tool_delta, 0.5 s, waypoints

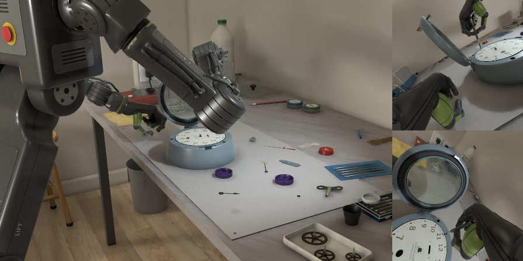R 46 427 1401, 9 99 6, 24 -8 97, 0, tips 18 36 106, 19 53 108, 7 45 63, -10 43 56, -22 42 51. L -151 528 1492, 36 93 -8, -88 31 -37, 3, tips 17 -34 107, 18 -60 107, 6 -43 74, -10 -40 66, -21 -39 59. Base. Camera 554, -1 33 94, 100 4 0

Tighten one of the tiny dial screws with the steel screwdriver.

R501503498492511397501t502513493i503487491m500500500r500500500l500500500 L499500500500500500501t500500500i500500500m500500499r500500500l500500500 B500500500
